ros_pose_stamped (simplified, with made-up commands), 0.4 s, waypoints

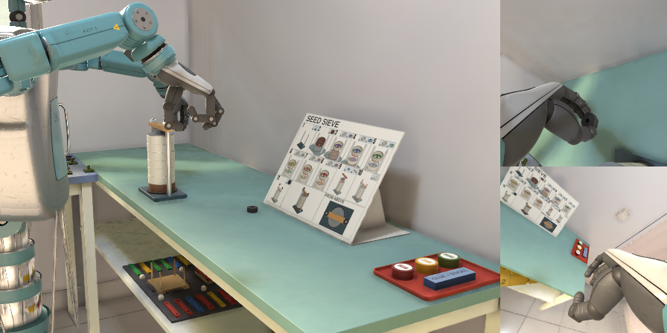R 410 -401 1099, 0 0 -100, 100 1 0, 21, tips 16 21 106, 17 72 107, 6 44 74. L 497 506 982, 1 -1 -100, -55 -83 0, 25, tips 15 -26 124, 24 -67 125, 7 -66 125. Base. Camera 251 -1492 1273, 24 95 -21, 97 -24 0
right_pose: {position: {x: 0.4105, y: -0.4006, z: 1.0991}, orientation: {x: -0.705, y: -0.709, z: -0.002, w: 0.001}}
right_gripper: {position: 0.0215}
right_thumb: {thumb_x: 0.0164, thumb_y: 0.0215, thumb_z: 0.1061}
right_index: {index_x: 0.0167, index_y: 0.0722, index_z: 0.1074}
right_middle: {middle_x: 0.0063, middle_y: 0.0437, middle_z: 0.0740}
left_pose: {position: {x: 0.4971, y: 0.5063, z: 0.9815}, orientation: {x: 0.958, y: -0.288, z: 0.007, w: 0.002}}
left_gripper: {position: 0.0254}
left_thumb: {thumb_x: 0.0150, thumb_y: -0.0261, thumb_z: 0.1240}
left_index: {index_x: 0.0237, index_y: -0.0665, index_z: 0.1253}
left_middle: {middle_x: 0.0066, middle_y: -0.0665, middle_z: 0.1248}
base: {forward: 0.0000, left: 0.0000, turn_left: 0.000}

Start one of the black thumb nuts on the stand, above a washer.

right_pose: {position: {x: 0.4103, y: -0.4004, z: 1.0993}, orientation: {x: -0.705, y: -0.709, z: -0.002, w: 0.001}}
right_gripper: {position: 0.0219}
right_thumb: {thumb_x: 0.0160, thumb_y: 0.0209, thumb_z: 0.1069}
right_index: {index_x: 0.0160, index_y: 0.0723, index_z: 0.1073}
right_middle: {middle_x: 0.0063, middle_y: 0.0437, middle_z: 0.0741}
left_pose: {position: {x: 0.4330, y: 0.4966, z: 1.0423}, orientation: {x: 0.965, y: -0.263, z: 0.002, w: 0.003}}
left_gripper: {position: 0.0105}
left_thumb: {thumb_x: 0.0161, thumb_y: -0.0378, thumb_z: 0.1212}
left_index: {index_x: 0.0229, index_y: -0.0614, index_z: 0.1241}
left_middle: {middle_x: 0.0065, middle_y: -0.0615, middle_z: 0.1231}
base: {forward: 0.0000, left: 0.0001, turn_left: 0.000}
